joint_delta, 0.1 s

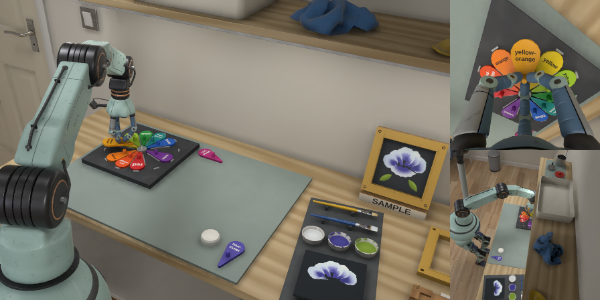R joints -26 56 57 0 67 25, 549 295 79, -12 1 -99, 99 3 -12, 7, tips 0 -13 145, 10 5 145, -10 5 145. Torso joints 282. Base. Camera -472 -698 912, 73 42 -54, 50 -86 1

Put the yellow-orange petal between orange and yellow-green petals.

R505491538513454492493t500506497i493496495m507496496 B500500500
